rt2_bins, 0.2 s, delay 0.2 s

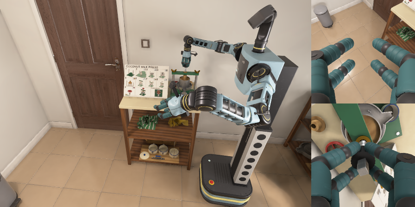R 461 -405 296, 0 0 -100, 34 94 0, 4, tips 19 -11 129, 19 10 129, -19 11 130, -19 -9 129. L 551 534 476, 70 -44 -56, -53 -85 0, 25, tips 19 20 131, 19 -21 131, -19 -21 131, -19 20 131. Base. Camera 474 1133 907, 14 -82 -56, -99 -17 0

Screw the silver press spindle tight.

0 128 128 128 128 128 129 255 129 121 131 128 139 134 128 141 135 128 117 134 128 128 128 128 128 128 199 128 128 128 128 128 128 128 128 128 128 128 128 128 128 128
